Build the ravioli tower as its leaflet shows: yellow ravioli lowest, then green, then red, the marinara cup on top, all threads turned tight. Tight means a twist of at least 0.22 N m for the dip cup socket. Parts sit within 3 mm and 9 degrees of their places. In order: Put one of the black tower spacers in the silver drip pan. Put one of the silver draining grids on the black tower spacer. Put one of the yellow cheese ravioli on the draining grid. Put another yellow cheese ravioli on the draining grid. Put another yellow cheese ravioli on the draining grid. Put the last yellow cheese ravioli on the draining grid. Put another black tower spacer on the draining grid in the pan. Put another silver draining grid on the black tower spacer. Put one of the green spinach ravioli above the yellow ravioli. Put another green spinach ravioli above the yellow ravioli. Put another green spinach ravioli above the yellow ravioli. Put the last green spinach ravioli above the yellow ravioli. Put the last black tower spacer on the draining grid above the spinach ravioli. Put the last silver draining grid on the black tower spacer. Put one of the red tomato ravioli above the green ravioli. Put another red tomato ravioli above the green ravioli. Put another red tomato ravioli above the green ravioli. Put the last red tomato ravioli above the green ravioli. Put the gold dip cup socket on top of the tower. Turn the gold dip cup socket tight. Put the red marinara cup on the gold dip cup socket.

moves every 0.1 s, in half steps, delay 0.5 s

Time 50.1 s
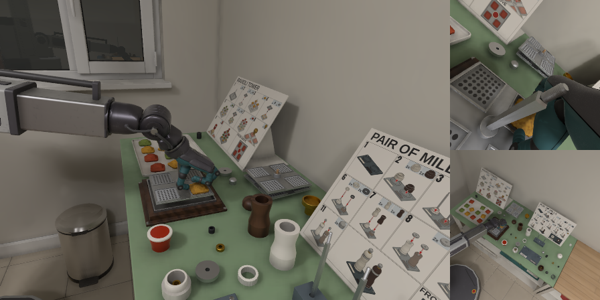C523 R485601415497600496594504535025t516517607i516579605m506535583r492529573l482531564e438546400

R502476499
R506476502500494500500
R512478510498488499500
R523480528498480501500
R529484550498470501500
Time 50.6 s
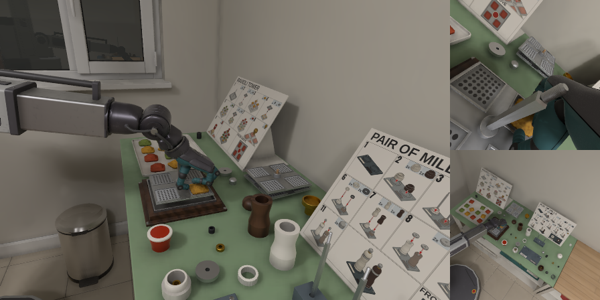C523 R485600415497600496594504535026t516517607i516579605m506536586r491531577l482532570e438546400

R517488578498464501500
R498494599498460501500
R474502611498460499500
R455508612498464499500
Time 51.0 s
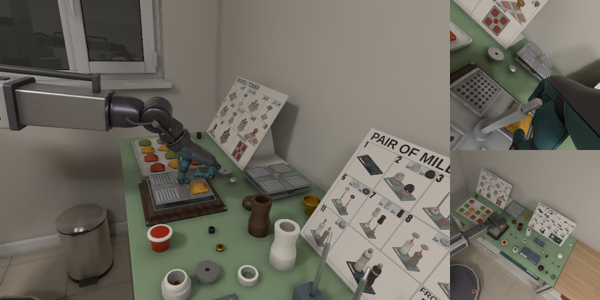C523 R486595416498600495592504539026t516517607i516579605m506536587r491531578l481532571e439542401

R444510605499470502500
R438510605499472502500
R434510599500474500500
R432512597500476500500
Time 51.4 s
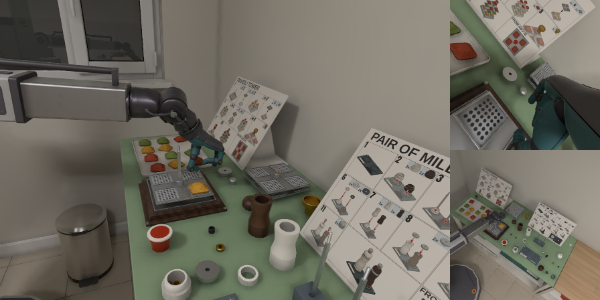C523 R490593432498600492579506561026t516517607i516579605m506536587r491531578l481532571e447539411

R430512598499478502500
R430510596499478502500
R430510596499478502500
R433510595499480502500
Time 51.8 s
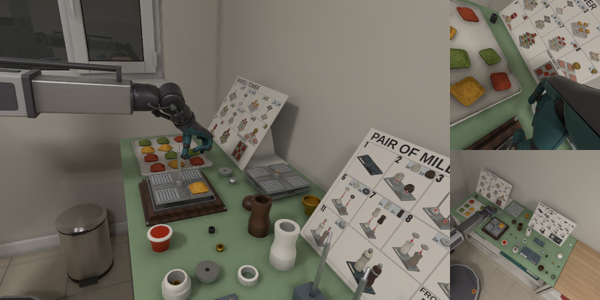C523 R478595456500599490562508578026t516517607i516579605m506536587r491531578l481532571e441540429

R436508592499480502500
R439508588499478502500
R453506568500480500500
R470506547502484501500
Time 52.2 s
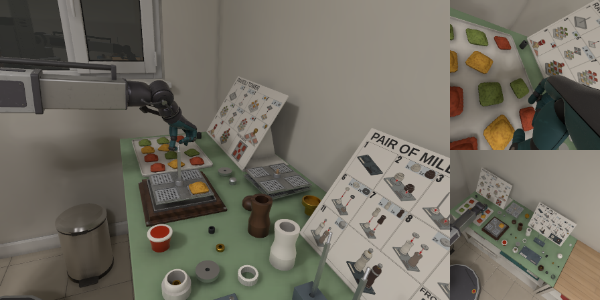C523 R463597478502599489547509588026t516517607i516579605m506536587r491531578l481532571e430542446

R485510523
R496514505499496502500
R502510499500498500500
hold
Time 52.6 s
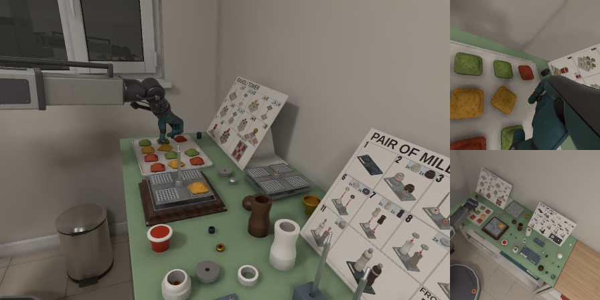C523 R449599498504599487532511594026t516517607i516579605m506536587r491531578l481532571e422544463

hold
hold
hold
R501508498
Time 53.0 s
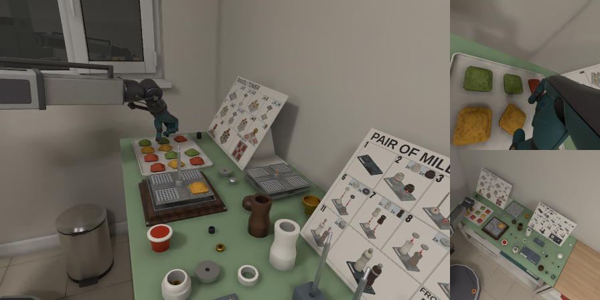C523 R444602505504599487524511596026t516517607i516579605m506536587r491531578l481532571e419546469

R501520498
R499530496
R499536496499500502500
R501532498
R502522499
